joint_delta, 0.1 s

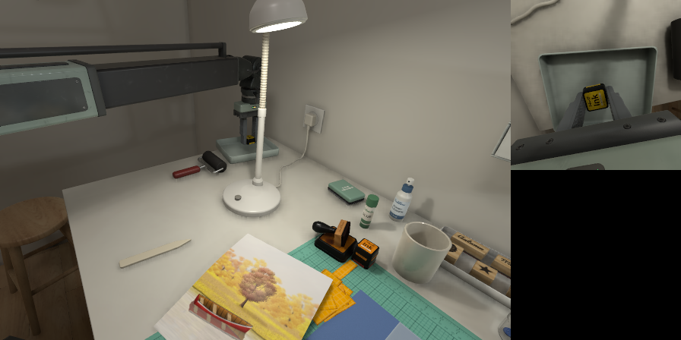R joints 33 369 0 -90 -76, 799 -480 50, 0 0 -100, -69 73 0, 38. Torso joints 556. Camera -103 -610 438, 86 10 -49, 14 -99 5

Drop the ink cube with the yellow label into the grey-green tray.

R500500500500500496 T472
